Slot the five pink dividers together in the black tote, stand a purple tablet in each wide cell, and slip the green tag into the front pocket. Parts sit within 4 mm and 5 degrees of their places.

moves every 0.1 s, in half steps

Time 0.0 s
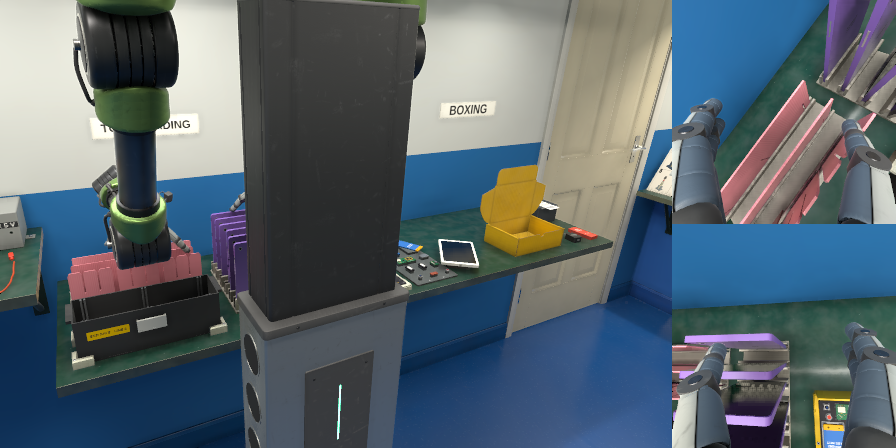C522 R443627600465580548585506552126t500425646i512574647m488574647e513599505 L384639564506572569583535456126t500575645i512426647m488426647e409596459

R501498498 L501498498
hold
R501496498 L501496498
R501486498e499486502 L501486498e499486502
R501468498e499468502 L501468498e499468502
R501448498e499452502 L501448498e499452502
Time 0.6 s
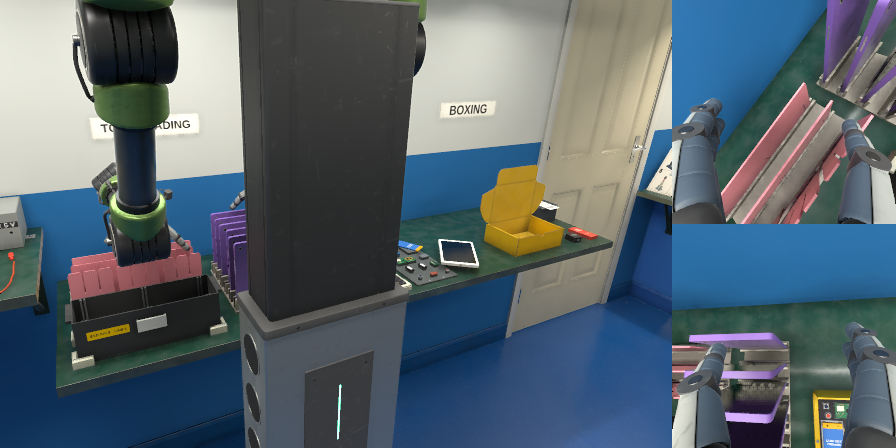C522 R443625600465581548585506552126t500425646i512574647m488574647e513597505 L384636564506572569583535456126t500575645i512426647m488426647e409594459

R501436498e498444503 L501436496e499444502
R501434496e498442503 L501434496e498442503
R500440497e498442503 L500440497e499442502
R500456497e499448502 L501458498e498448503
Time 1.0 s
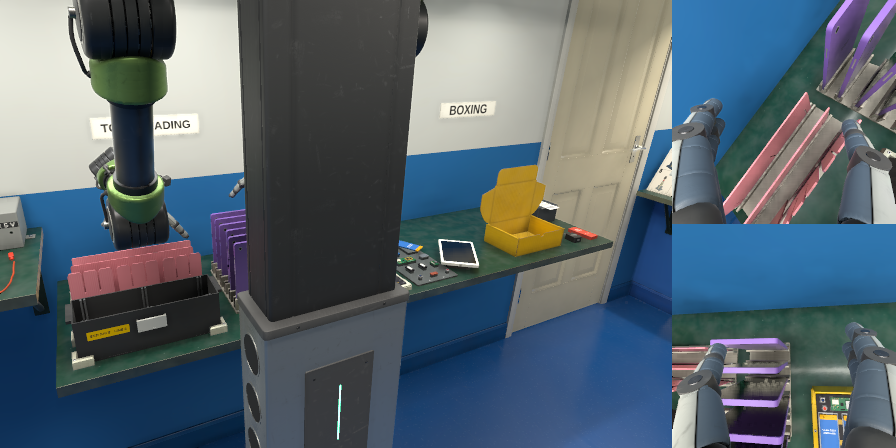C522 R443615600465581548585506552126t500425646i512574647m488574647e513589505 L384627564506572569583535456126t500575645i512426647m488426647e409586459

R501476498
L501490498
hold
hold
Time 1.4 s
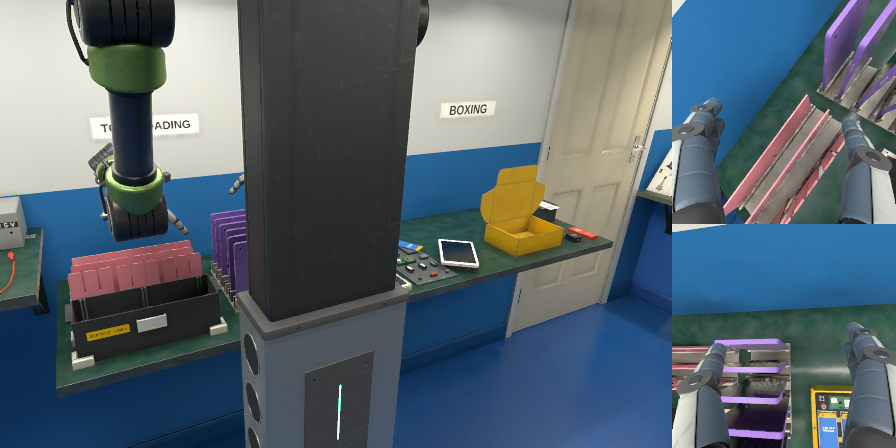C522 R443613600465581548585506552126t500425646i512574647m488574647e513585505 L384625564506572569583535456126t500575645i512426647m488426647e409582459

R502482494 L496496492501492498500t500496500i500504500m500504500
R507464491 L490496487501484496500t500488500i500512500m500512500
R525444481502504501500 L481494475501472493500t500488500i500512500m500512500
R550438473504508501500 L474492469499464492500t500489500i500511500m500511500
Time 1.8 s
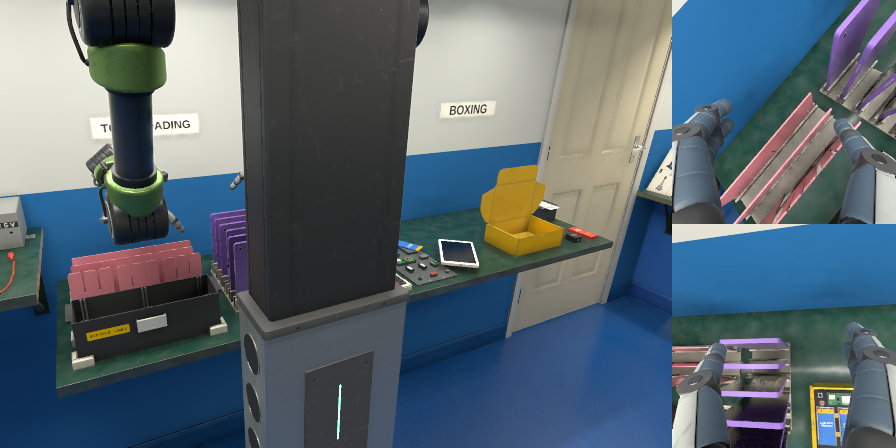C522 R445608599465580548585506552126t500425646i512574647m488574647e513585504 L382624562502572569587533464109t500564646i512437647m488437647e410582457

R583456466506514502500 L469492462500458490500t500489500i500511500m500511500
R608484463508520503500 L467492461500454490500t500489500i500511500m500511500
R615506464509522505500 L466492460502452488500t500489500i500511500m500511500
R609516469509522502500 L466492463500452487500t500489500i500511500m500511500
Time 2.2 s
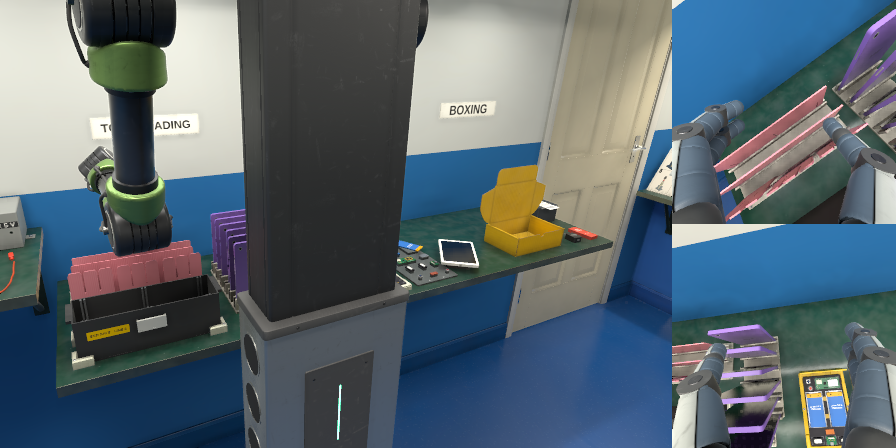C522 R460605593469578555590506543126t500425646i512574647m488574647e519587494 L376623556489573568595527486085t500552646i512450647m488450647e413584450

R584514475507518501500 L464492461500452487500t500489500i500511500m500511500
R559510483504512501500 L463492463500452487500t500489500i500511500m500511500
R533506491 L464492461499452489500t500489500i500511500m500511500
R517502495502504501500 L464492461499452489500t500488500i500512500m500512500
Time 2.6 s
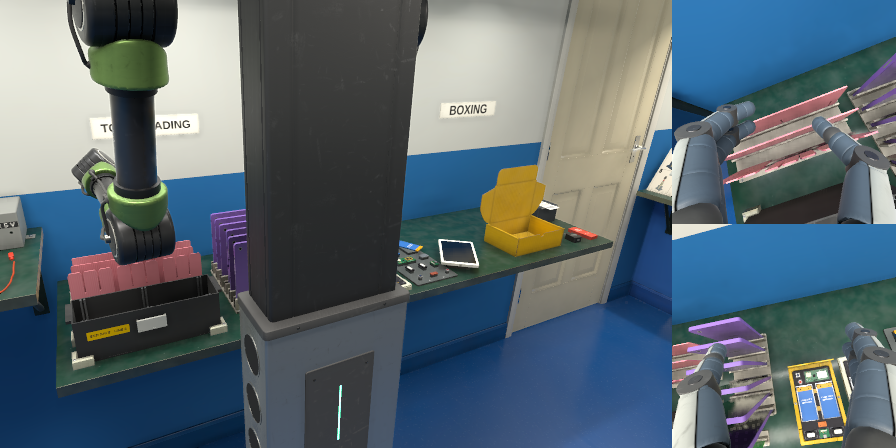C522 R470607591472576558593505538126t500425646i512574647m488574647e523587484 L370623550477574563597521511060t500539646i512462647m488462647e416586445

L464492461499452489500t500488500i500512500m500512500
L466492463502452488500t500488500i500512500m500512500
L466492463502452488500t500487500i500513500m500513500
L464492461502452488500t500488500i500513500m500513500
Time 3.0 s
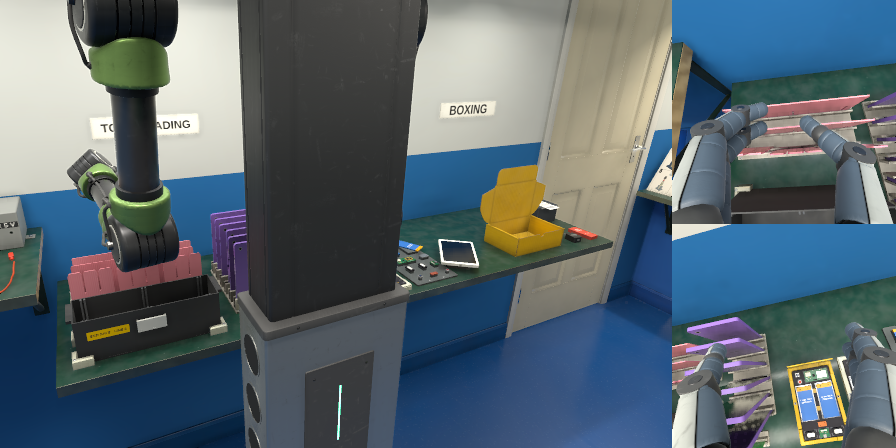C522 R470607591472576559593506537126t500425646i512574647m488574647e523587483 L364622545467576556592514536031t500524646i512476647m488476647e419587440

L464492461500452490500t500491497i500507498m500507498
L464492461499452489500t500496500i500503500m500503500
L466492463499452489500t500493497i500506498m500506498
L463492463499450489500t500484494i500513496m500513496
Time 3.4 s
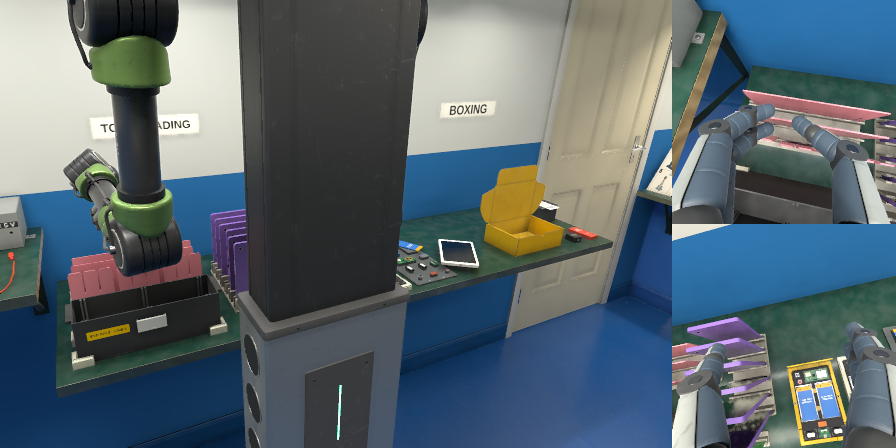C522 R470607591472576559593505537126t500425646i512574647m488574647e523587483 L359621540459579547583510555018t500517645i512482646m488482646e421587437

L463492463502450488500t500497499i500503499m500503499
L463492463502452488500t500491497i500507498m500507498
L464492461502452488500t500509504i500494503m500494503
L463490463499452489500t500508503
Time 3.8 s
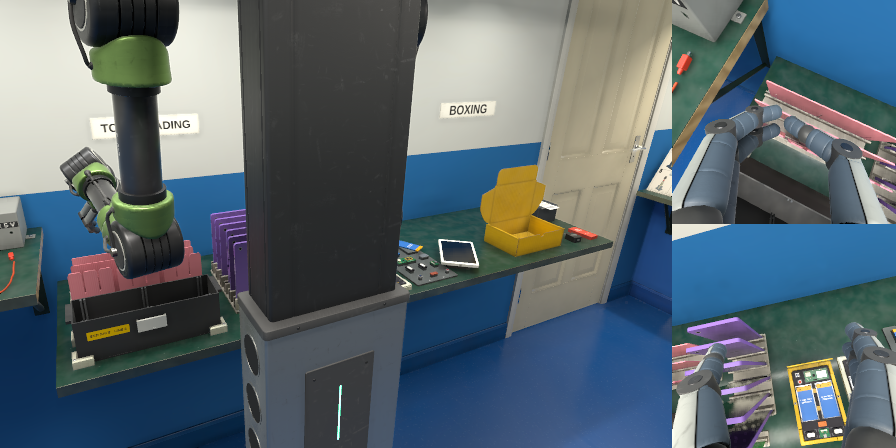C522 R470607591472576559593505537126t500425646i512574647m488574647e523587483 L352620533453582534563504577006t500511643i512488645m488488645e422587435

L463492463499452489500
L463492463499452489500
L465492464500454490500
L466492465500456490500
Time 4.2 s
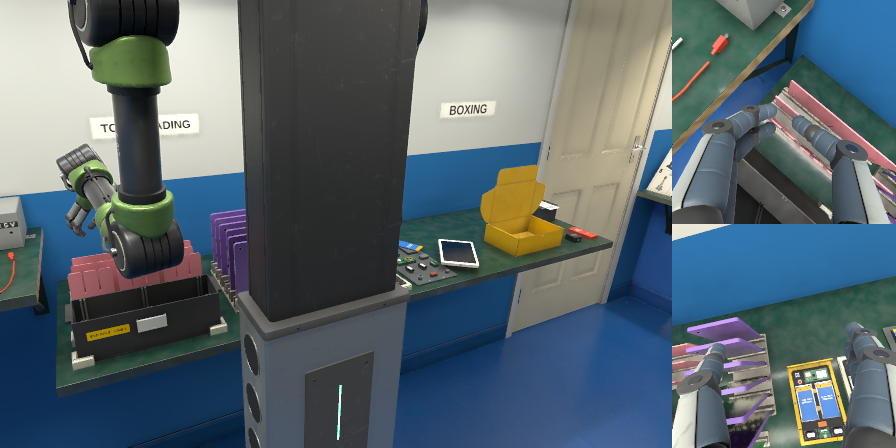C522 R470607591472576559593505537126t500425646i512574647m488574647e523587483 L346619527452585521542501591016t500517645i512484647m488484647e422587435

L473492473501464493500
L481494479499474494500
L490496487500484497500
hold
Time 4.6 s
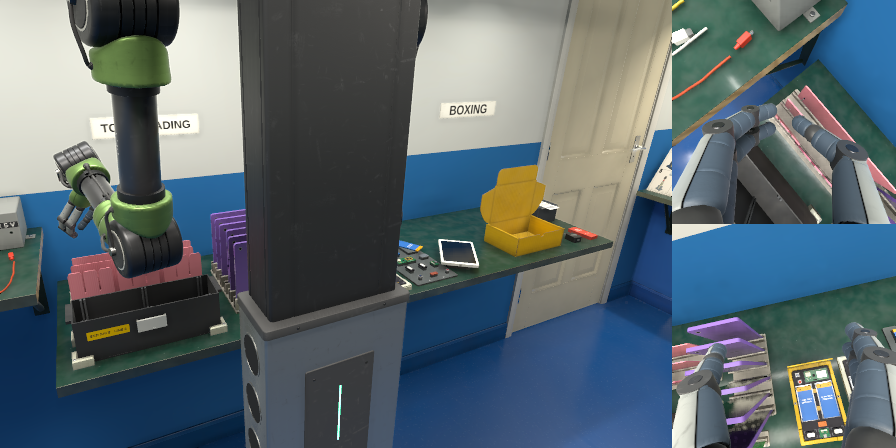C522 R470607591472576559593505537126t500425646i512574647m488574647e523587483 L343618524452587514529500596017t500518645i512484647m488484647e421587436

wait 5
R502498497 L502498497
hold
hold
hold
hold
B498497499
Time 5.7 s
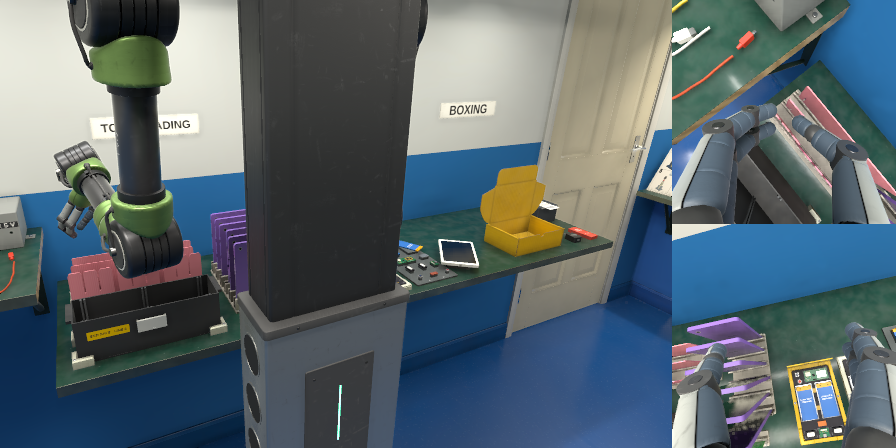C522 R470607591472576559593505537126t500425646i512574647m488574647e523587483 L343618524452586514528500596017t500518645i512484647m488484647e421587436

B492489495
B484477489
B476464484
B470455480
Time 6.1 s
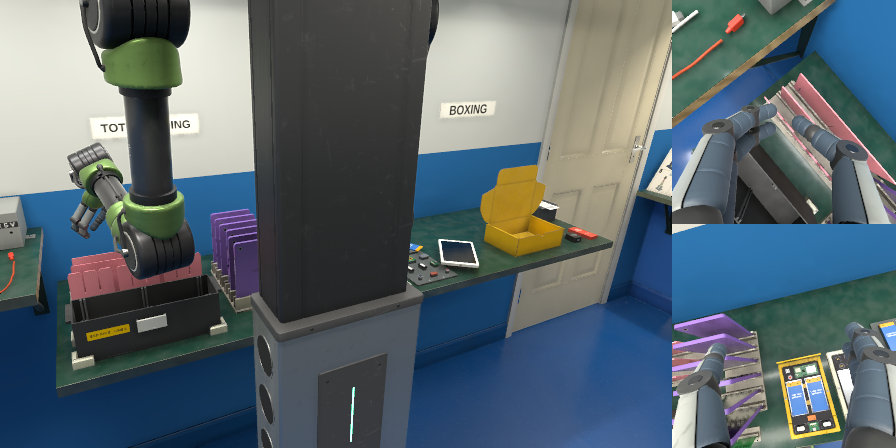C522 R478607590474576559594505535126t500425646i512574647m488574647e534587481 L350619526453587515530500595017t500518645i512484647m488484647e431587436

B465449478
B463448476
B465450477
B469455479
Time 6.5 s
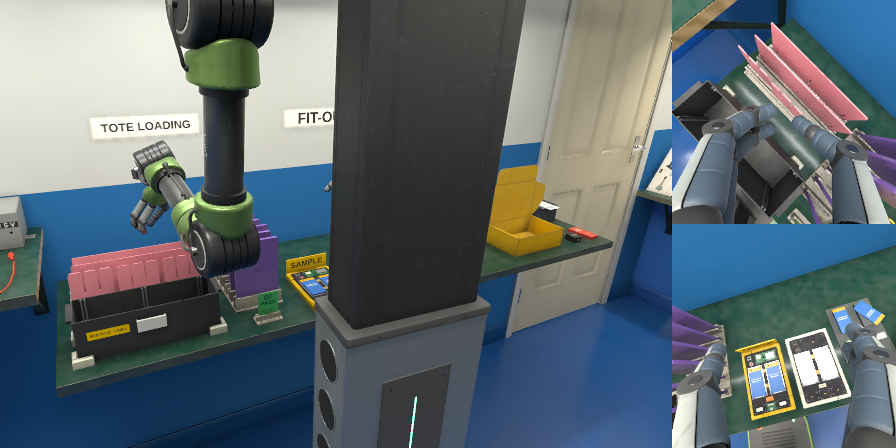C522 R520607587477576561596506528126t500425646i512574647m488574647e562587475 L387617532453586518537500593017t500518645i512484647m488484647e456587437

B475464484
B482475489
B491487494
hold
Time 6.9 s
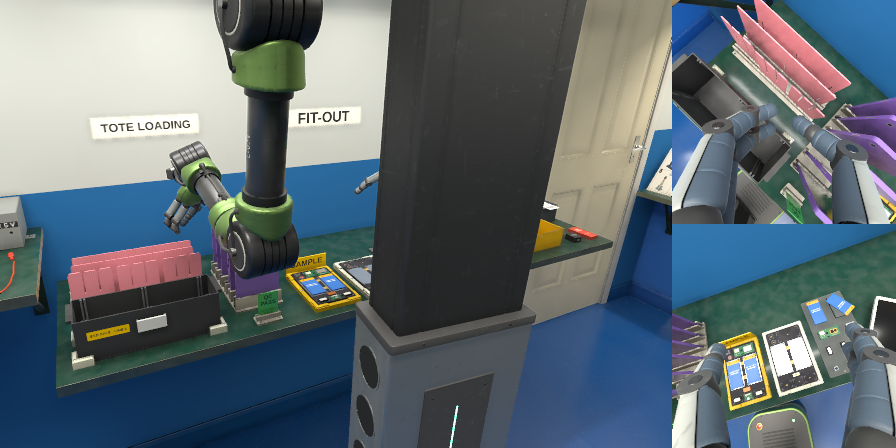C522 R539607584479576562597506525126t500425646i512574647m488574647e577587471 L404617534453586520540500592017t500518645i512484647m488484647e470587437

hold
hold
hold
hold
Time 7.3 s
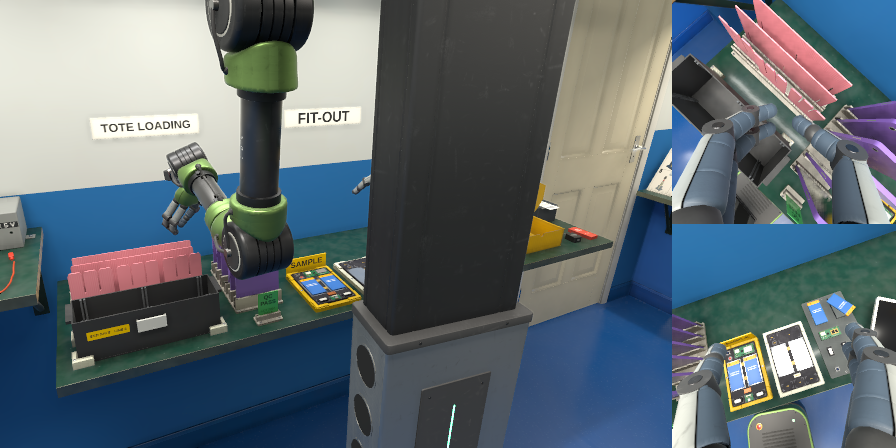C522 R537607584480576562597505525126t500425646i512574647m488574647e577587471 L402618534454587520540500592017t500518645i512484647m488484647e470587437

hold
hold
hold
hold
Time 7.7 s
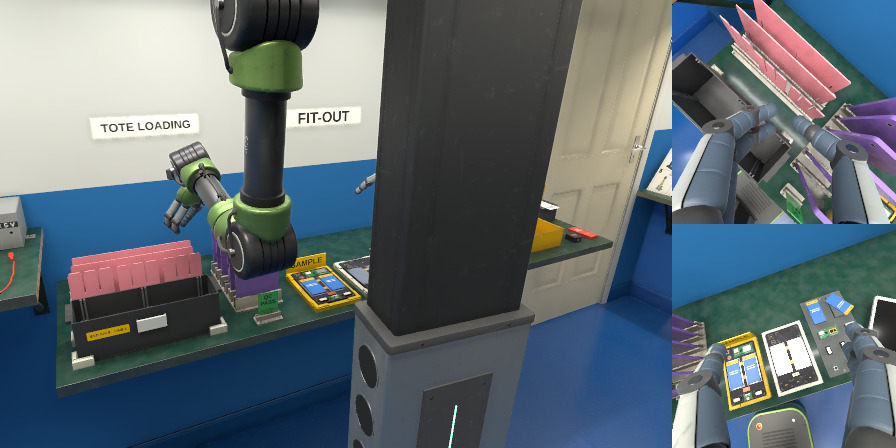C522 R539607584480576562597506525126t500425646i512574647m488574647e577587471 L404618534454586520540500592017t500518645i512484647m488484647e470587437

L484504498500494500500
L469508494500486500500
L445514489500474497500
L426520487500464497500
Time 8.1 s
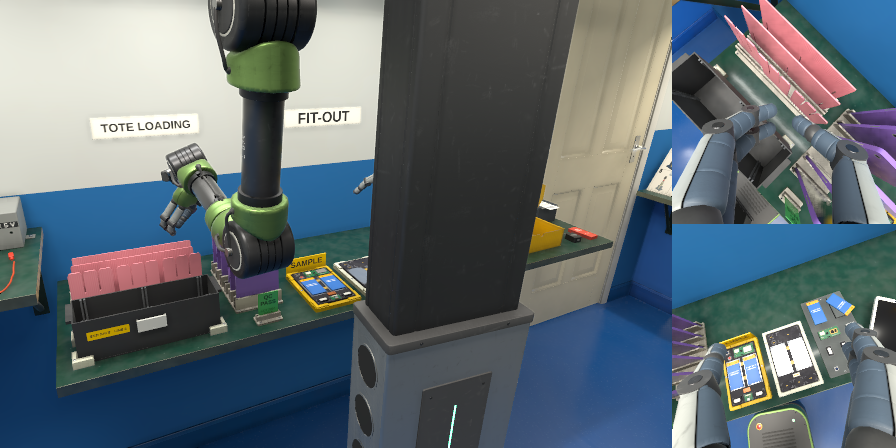C522 R538607584480576562597505525126t500425646i512574647m488574647e577587471 L400619533453587517535500594017t500518645i512484647m488484647e469587438

L409524486500456497500
L402528486498454499500
L399528486498452499500
L397528485498452499500
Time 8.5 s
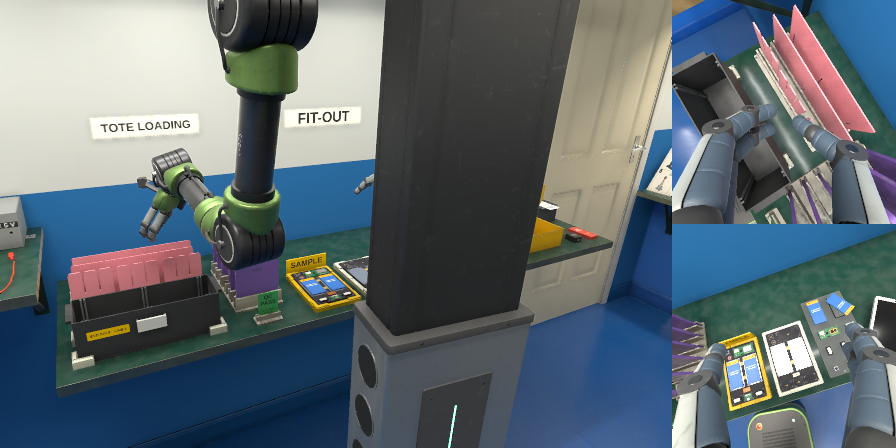C522 R538607584480576562597505525126t500425646i512574647m488574647e577587471 L385623531452588505511500599017t500518645i512484647m488484647e463586444

L400526484500452497500
L398526483500452497500
L400526484500452497500
L398528483498452499500
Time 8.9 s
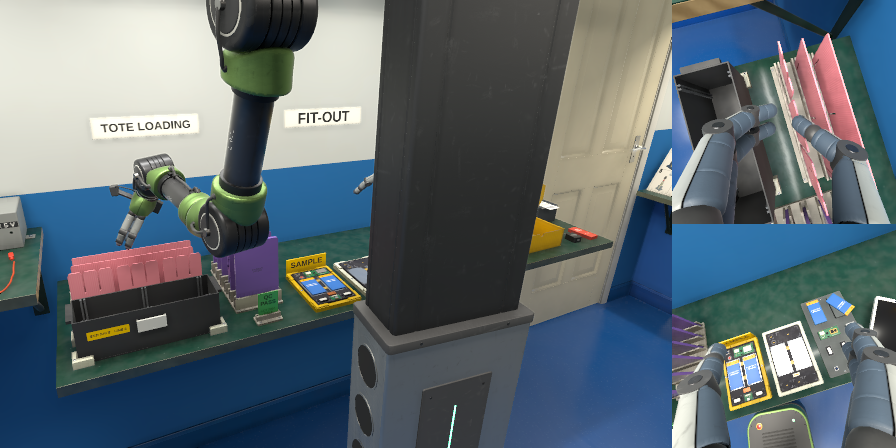C522 R538607584480576562597505525126t500425646i512574647m488574647e577587471 L371628529454588494488501599017t500518645i512484647m488484647e455583452

L399528486498452499500
L400530484498452499500
L410536487500458497500
L426546487500466497500
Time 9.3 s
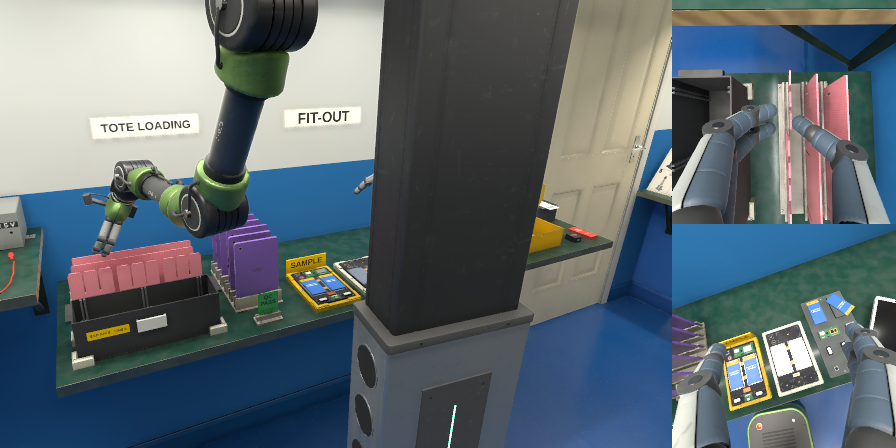C522 R538607584480576562597505525126t500425646i512574647m488574647e577587471 L353633527459589480460502592017t500518645i512484647m488484647e444577461

L451546491500478500500
L474540494500488500500
L492524497
L500512497
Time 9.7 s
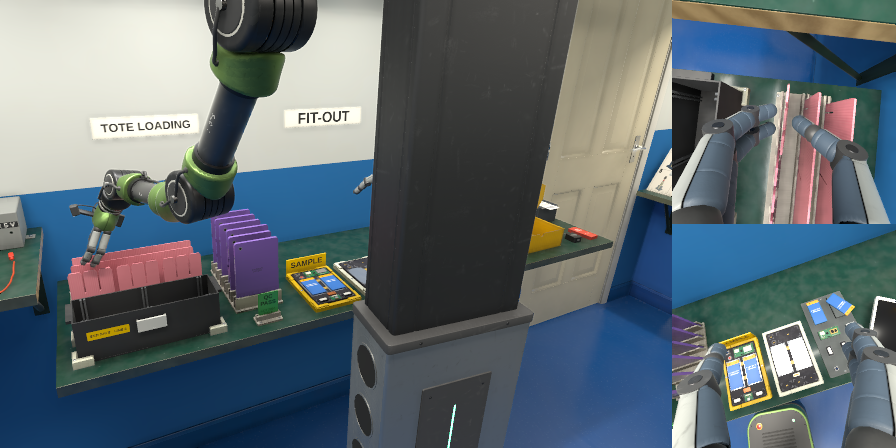C522 R538607584480576562597505525126t500425646i512574647m488574647e577587471 L347640526462589476452503588017t500518645i512484647m488484647e438573465

hold
hold
hold
L501508498
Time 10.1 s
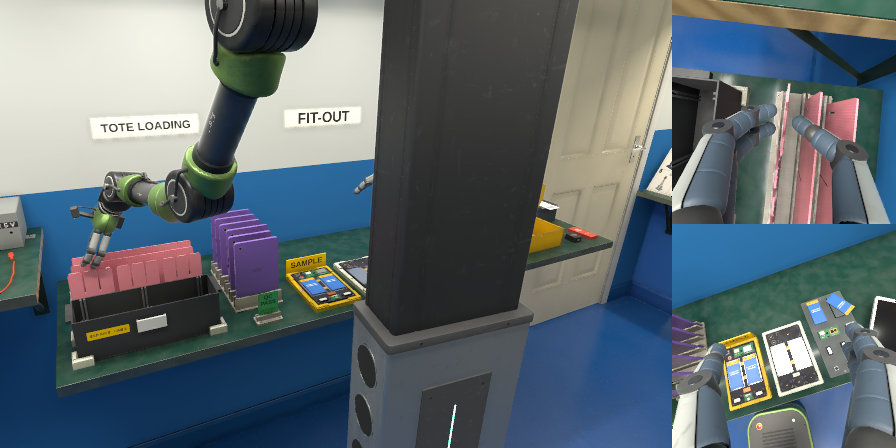C522 R538607584480576562597505525126t500425646i512574647m488574647e577587471 L347641526462589476451503587017t500518645i512484647m488484647e438573465

L501518498
L501528498502498501500
L500530500
L500534500
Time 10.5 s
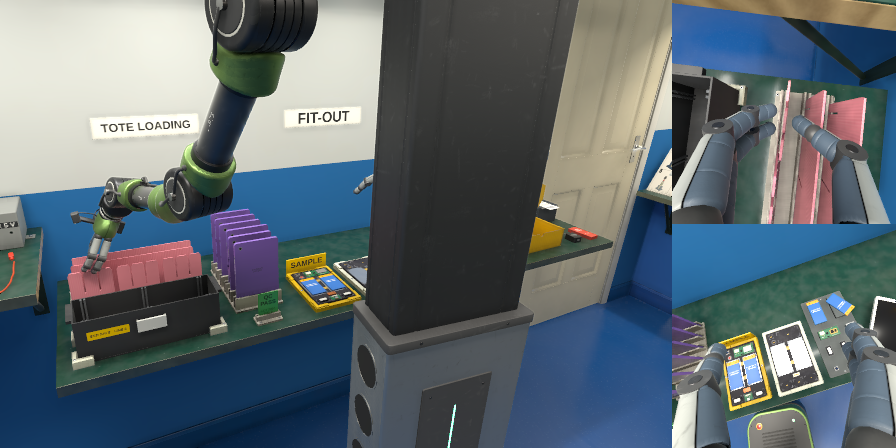C522 R538607584480576562597505525126t500425646i512574647m488574647e577587471 L346645526462589476451502587017t500518645i512484647m488484647e437572466

L502534501
L503532500
L501526498502500501500
L501516498
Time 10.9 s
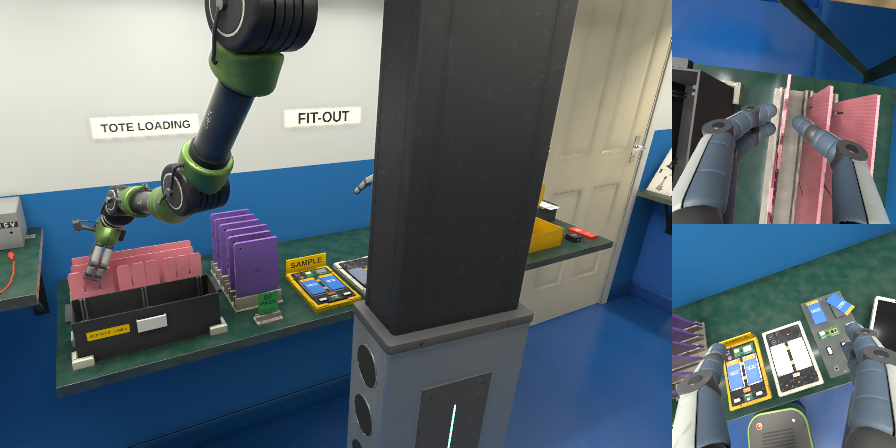C522 R538607584480576562597505525126t500425646i512574647m488574647e577587471 L346650526462589476451502587017t500518645i512484647m488484647e435571468

hold
hold
hold
L501500498t500497501i500505500m500505500
Lt500496501
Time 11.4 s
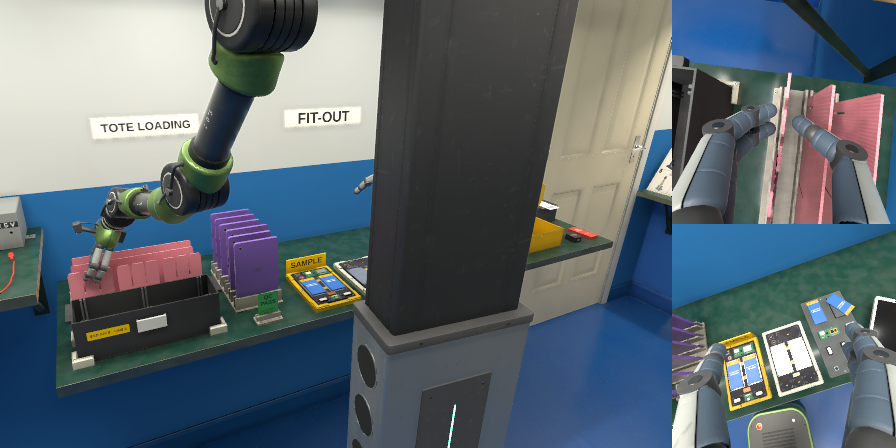C522 R538607584480576562597505525126t500425646i512574647m488574647e577587471 L346651526461589477451501587017t500518645i512484647m488484647e435571468

L500500497t500496500i500506500m500506500
Lt500494500i500506500m500506500
Lt500494500i500506500m500506500
Li500506500m500506500
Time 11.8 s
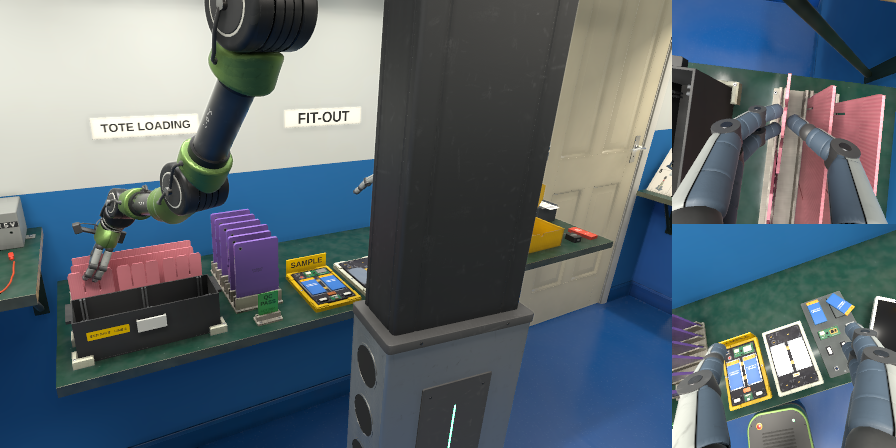C522 R538607584480576562597505525126t500425646i512574647m488574647e577587471 L346651526461589477451502587005t500512646i512490647m488490647e435570468

Lt500494500
L503496500t500496498i500503498m500503498
L503482500t500491495i500506496m500506496
L502464497t500487493i500510495m500510495
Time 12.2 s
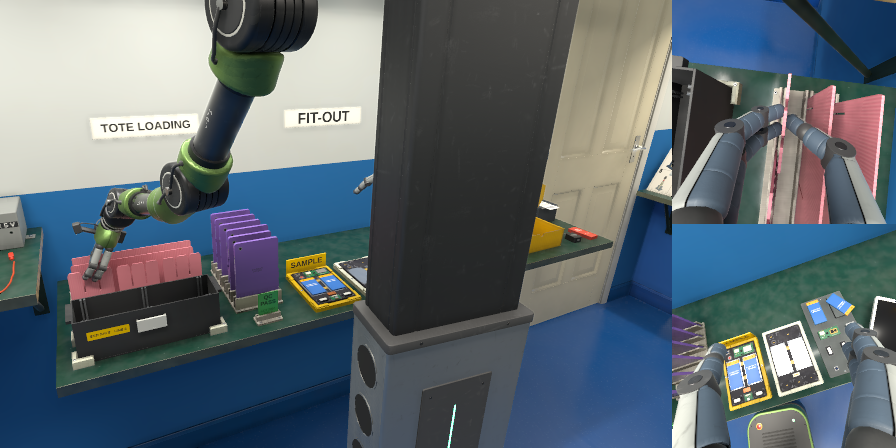C522 R538607584480576562597505525126t500425646i512574647m488574647e577587471 L346651526461589477451501587000t500509646i512493647m488493647e435571468

L505438494500506500500m500510495
L508420486499514502500
L514406476499528502500
L519400467497538500500
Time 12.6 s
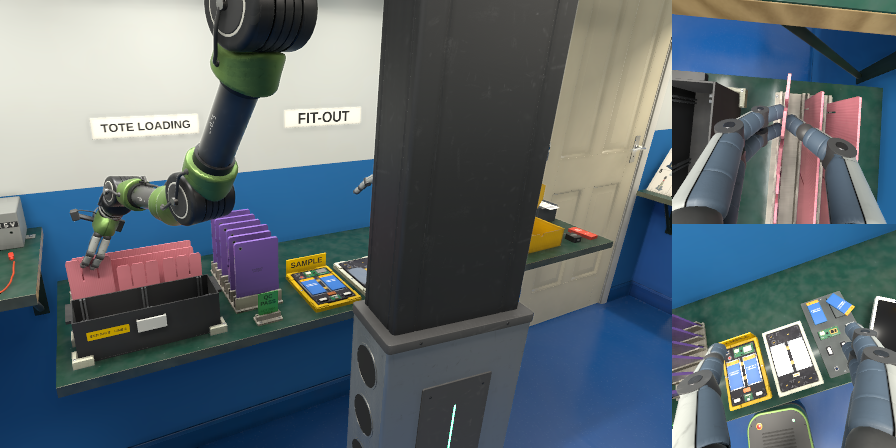C522 R538607584480576562597505525126t500425646i512574647m488574647e577587471 L347641525460589479456502590000t500508645i512493647m488493646e439575463

L521398461497546500500
L521402461497550500500
L521414458497552500500
L519428457496552502500
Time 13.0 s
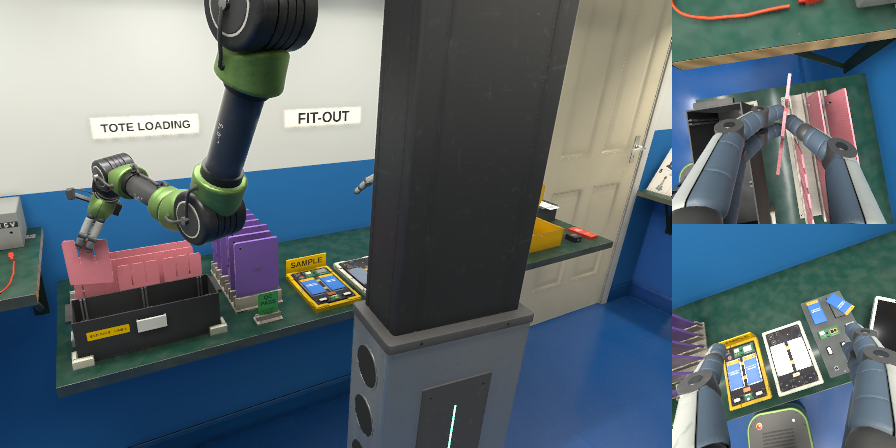C522 R538607584480576562597505525126t500425646i512574647m488574647e577587471 L349627520456589487476503597000t500508645i512493647m488493646e445580454

L518444455496552502500
L516460454496550502500
L516476454497550500500
L516488451497550500500
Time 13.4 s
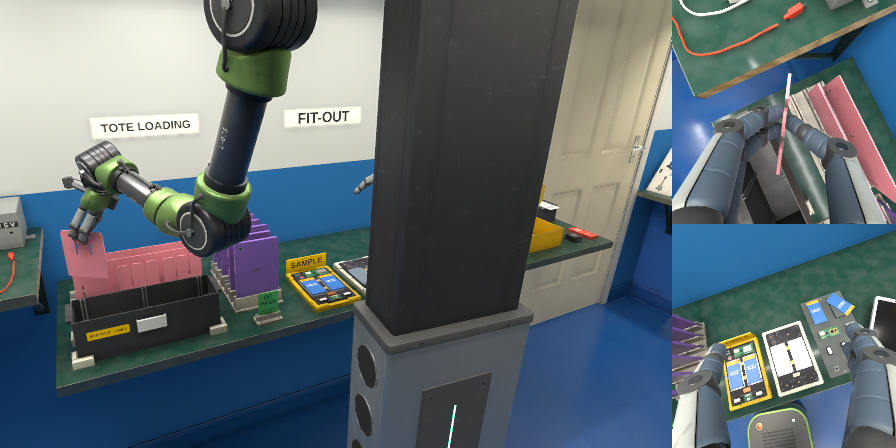C522 R538607584480576562597505525126t500425646i512574647m488574647e577587471 L352619513453588498504505600000t500508645i512493647m488493646e448582448

L515496453497550500500
L514500450497550500500
L513500452497550500500
L513500452497552500500
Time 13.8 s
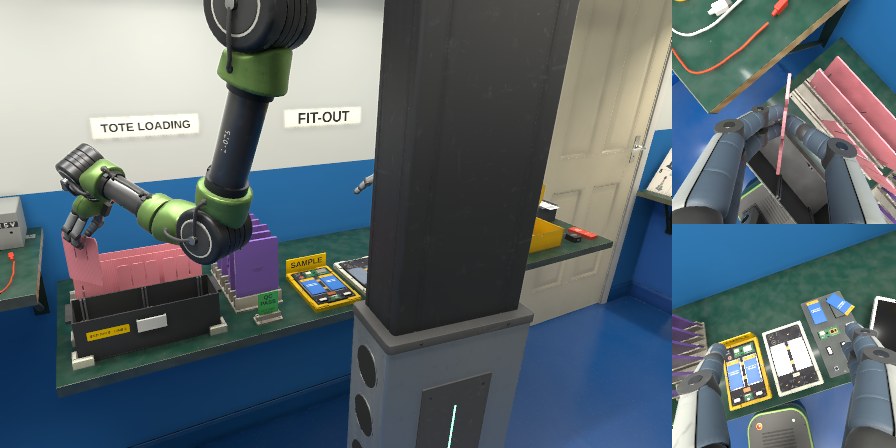C522 R538607584480576562597505525126t500425646i512574647m488574647e577587471 L354618506453588509530506595000t500508645i512493647m488493646e449583443

L515500453499552502500
L516500451497550500500
L516500451497550500500
L513500452497550500500
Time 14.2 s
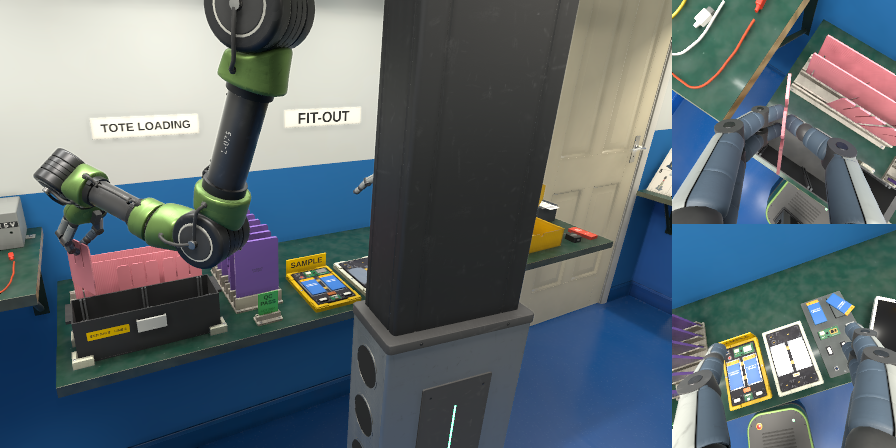C522 R538607584480576562597505525126t500425646i512574647m488574647e577587471 L356619498458588522558508581000t500508645i512493647m488493646e449583441

L513500452497550500500
L513500452497550500500
L513500454497546500500
L510500459497542500500
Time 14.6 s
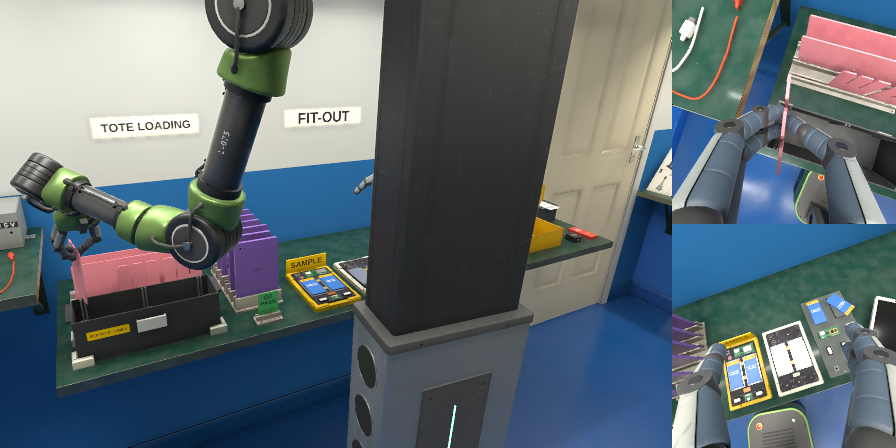C522 R538607584480576562597505525126t500425646i512574647m488574647e577587471 L358619491464588531577509563000t500508645i512493647m488493646e446583439

L508506468497532500500
L506514479498520499500
L506520489498510499500
L504518495
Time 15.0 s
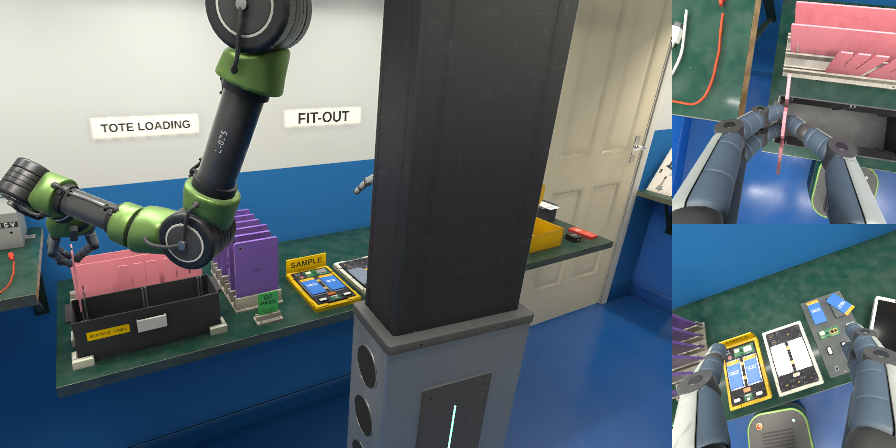C522 R538607584480576562597505525126t500425646i512574647m488574647e577587471 L359621487469588535586509551000t500508645i512493647m488493646e444582438

Li500510495
hold
hold
hold
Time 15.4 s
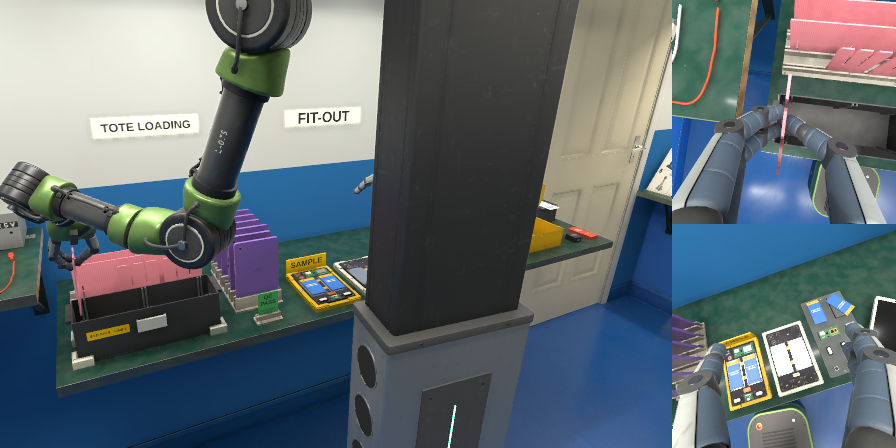C522 R538607584480576562597505525126t500425646i512574647m488574647e577587471 L359622487470589535586510550000t500508645i512494646m488493646e444582438

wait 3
L503498500
hold
hold
L504502498501502498500
L502508497
L502512497502502497500
L502514497502500497500
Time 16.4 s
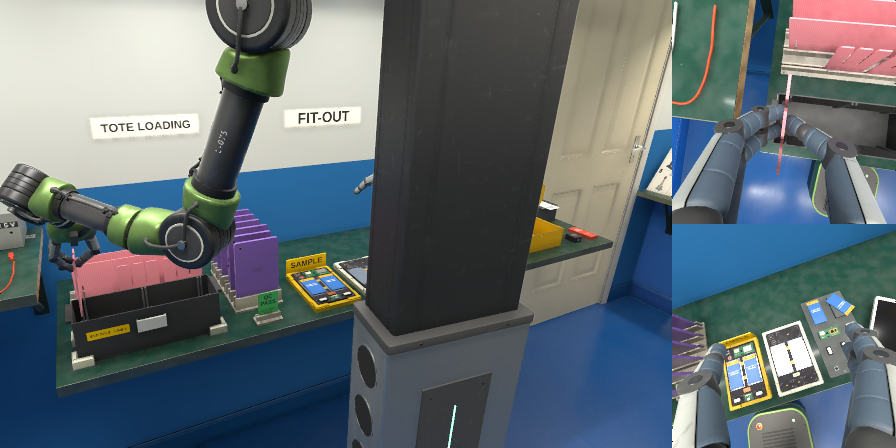C522 R538607584480576562597505525126t500425646i512574647m488574647e577587471 L359623487470589536586509550000t500508645i512494646m488493646e444582438

L502516497
L502518497
L502518497
L502518497
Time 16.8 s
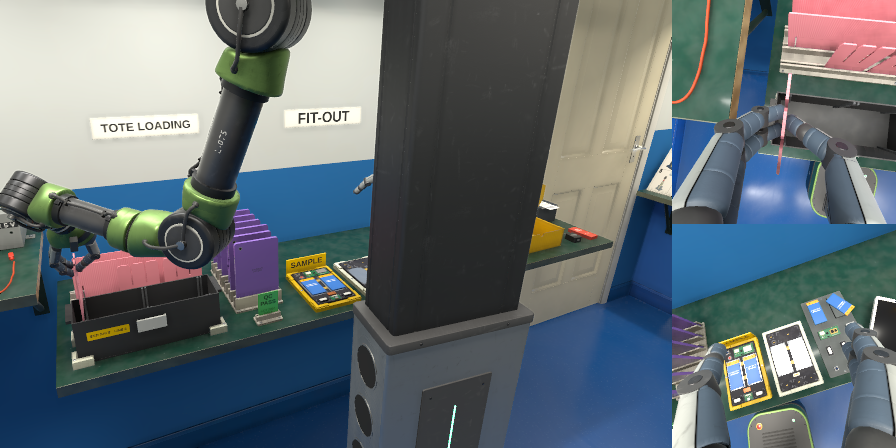C522 R538607584480576562597505525126t500425646i512574647m488574647e577587471 L359626487472589536586507550000t500508645i512494646m488493646e444582438

hold
L503506500
hold
hold
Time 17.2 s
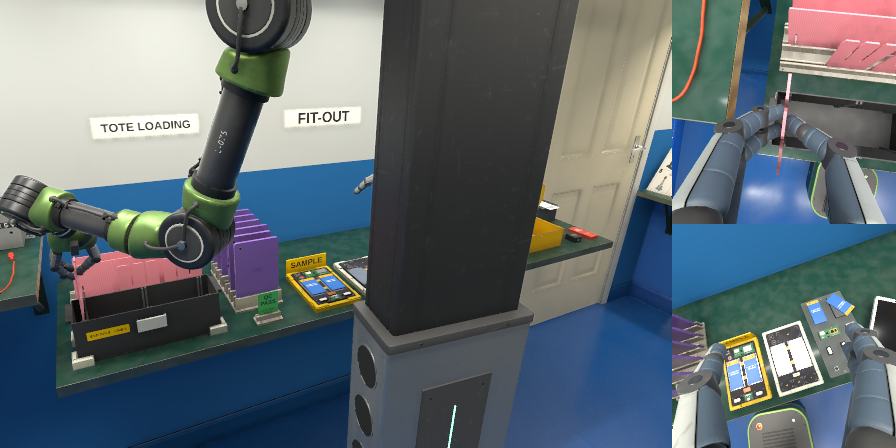C522 R538607584480576562597505525126t500425646i512574647m488574647e577587471 L359628487472589536586507550000t500508645i512494646m488493646e444582438

hold
L501514498
L501534498
L501558498
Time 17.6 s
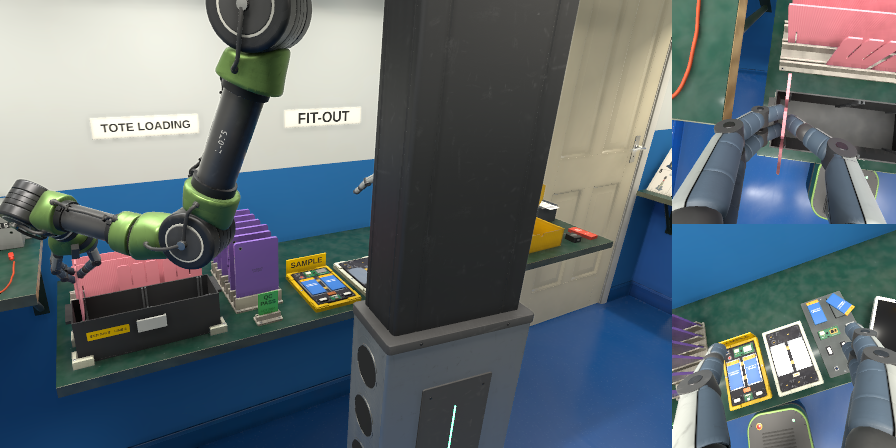C522 R538607584480576562597505525126t500425646i512574647m488574647e577587471 L359631487472589536586507550000t500508645i512494646m488493646e444582438

L503574500
L503586500
L503588500
L502576497
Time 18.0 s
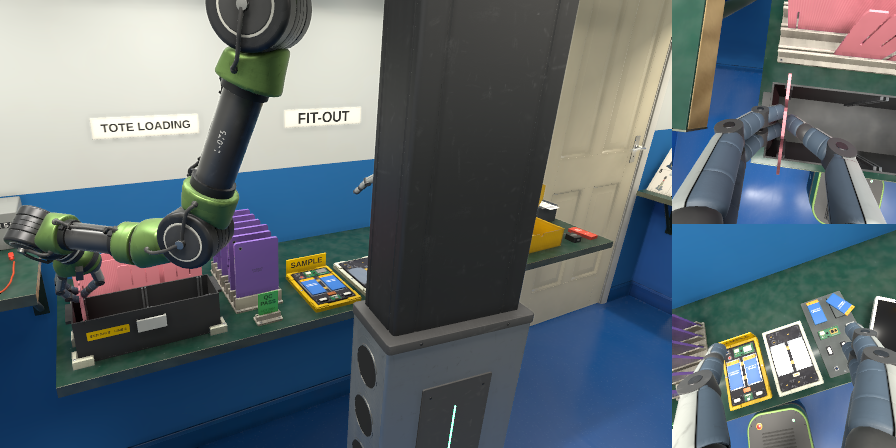C522 R538607584480576562597505525126t500425646i512574647m488574647e577587471 L359644487472589536586507550000t500508645i512494646m488493646e443582438

L502562497
L502544497
L504532498
hold
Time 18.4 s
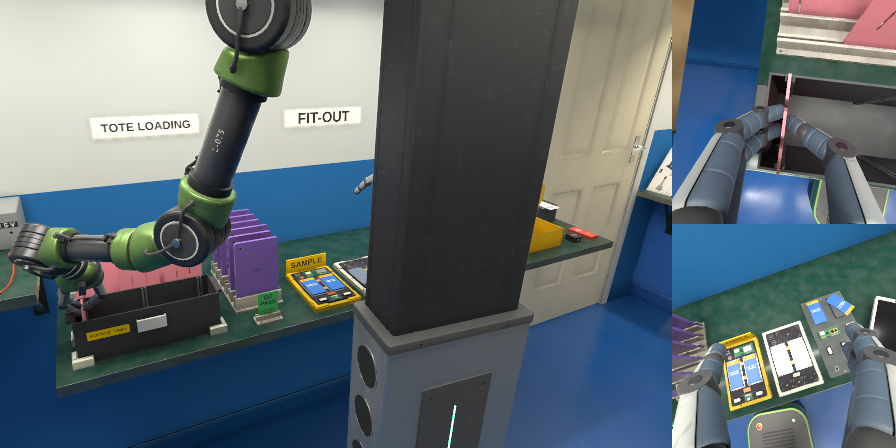C522 R538607584480576562597505525126t500425646i512574647m488574647e577587471 L359652487472589536586507550000t500508645i512494646m488494646e442581438

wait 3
L501504498
L501504498501500498500
hold
hold
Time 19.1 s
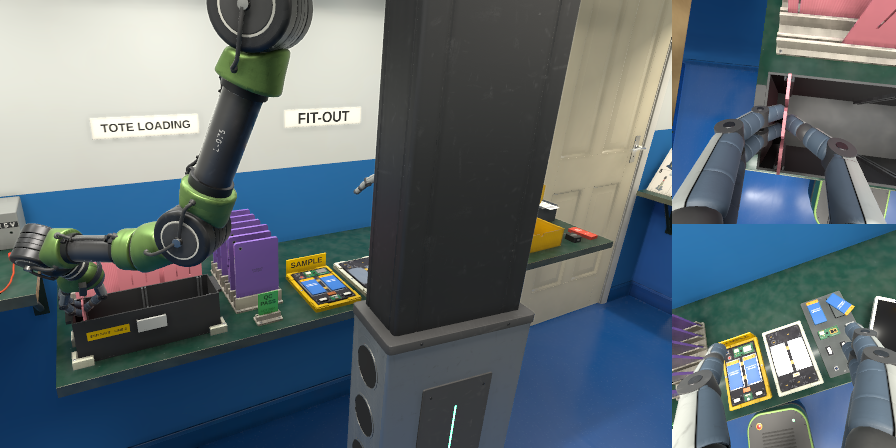C522 R538607584480576562597505525126t500425646i512574647m488574647e577587471 L359652487471589536586507550000t500509645i512493647m488494646e442581438

Lt500491496i500508497m500506498
Lt500497499i500503499m500502499
Lt500501500i500499500m500499500
Lt500502500i500498500m500498500
Lt500503500i500497500m500496500
Lt500504500i500496500m500494500
Lt500508500i500492500m500489501
Lt500506500m500487502
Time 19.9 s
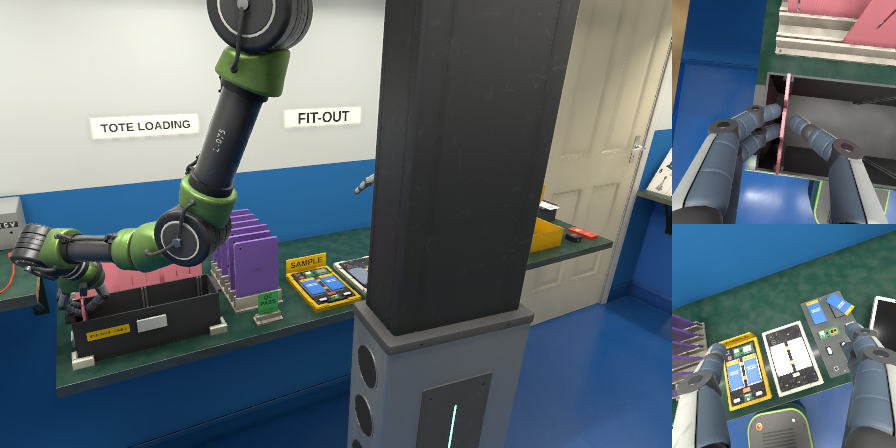C522 R538607584480576562597505525126t500425646i512574647m488574647e577587471 L359652487471589536586507550009t500515645i512487646m488492644e442581438

Lm500486502
Lt500501500m500485503
Lm500485503
Lm500485503
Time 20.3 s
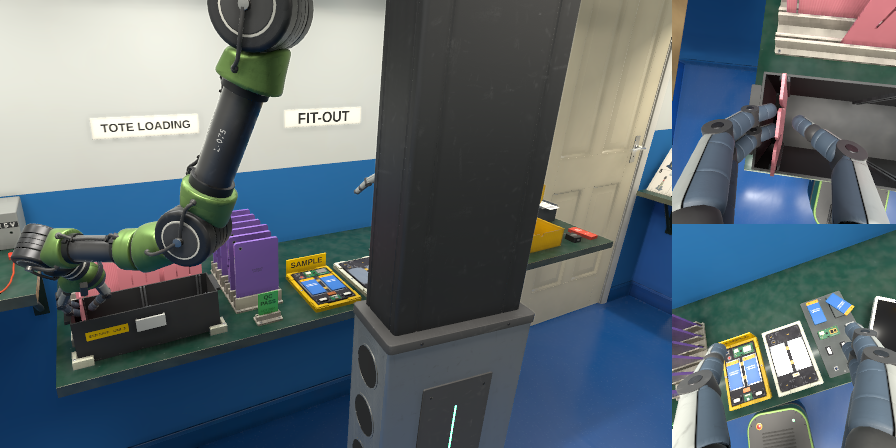C522 R538607584480576562597506525126t500425646i512574647m488574647e577587471 L360652488472589536586507550015t500518645i512484647m488487644e442581438

L498502496m500485504
L498496496
L498490496m500486504
L498480496m500486504
